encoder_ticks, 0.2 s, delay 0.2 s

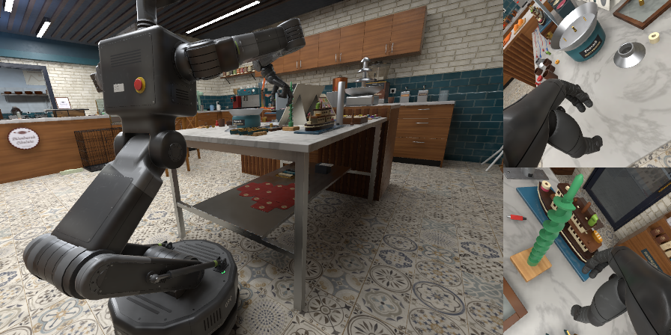R joints 118 40 -110 90 80 -105 126, 542 -306 946, -2 6 -100, 13 -99 -6, 53, tips 15 12 124, 24 80 126, 6 81 125, -10 40 66, -21 39 59. L joints 100 68 -80 124 75 -70 39, 460 231 952, 0 0 -100, -94 34 0, 48, tips 15 -15 125, 24 -78 126, 6 -78 126, -9 -40 66, -21 -39 59. Torso joints 209. Base. Camera -561 -659 934, 87 42 -27, 43 -90 -4
3396,2508,798,3075,2955,848,3484,53,15,12,124,24,80,126,6,81,125,-10,40,66,-21,39,59,3184,2822,1141,3463,2903,1248,2494,48,15,-15,125,24,-78,126,6,-78,126,-9,-40,66,-21,-39,59,209,0,0,2048

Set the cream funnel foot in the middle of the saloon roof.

3362,2381,803,3139,2939,897,3516,54,15,13,124,23,81,126,6,81,125,-10,40,65,-22,39,59,3185,2822,1143,3464,2904,1247,2494,48,15,-15,125,24,-78,126,6,-78,126,-9,-40,66,-21,-39,59,208,0,0,2048
